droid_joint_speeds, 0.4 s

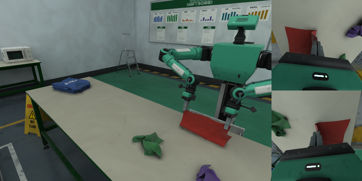R joints 91 31 -108 101 71 -69 -10, 621 -118 933, 27 -2 -96, -96 6 -27, 2. L joints 93 35 -111 99 73 -63 -23, 643 155 924, 27 -2 -96, 96 -6 27, 2. Torso joints 685. Base. Camera 1563 296 1459, -67 -64 -37, -69 72 0

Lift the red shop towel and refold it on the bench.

[-0.05, 0.03, -0.15, 0.40, -0.62, -0.05, 0.62, 0.95, -0.06, 0.15, -0.11, 0.42, -0.68, 0.08, 0.51, 1.00, -0.003, 0.000, 0.000, 0.000]
